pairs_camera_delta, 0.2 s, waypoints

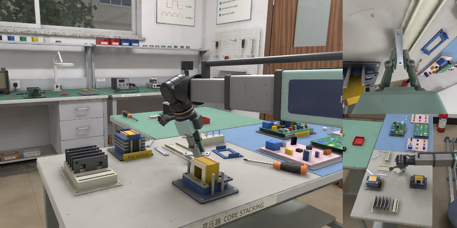R 89 122 920, 34 87 36, 46 -49 74, 15. Base. Camera 343, 2 -98 -19

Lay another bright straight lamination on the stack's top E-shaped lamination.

position x=+39 y=-13 z=-83 rotation rx=-6.8 ry=+11.9 rz=+18.0 grip=-6 | base forward=+0 left=+0 turn_left=+0.0
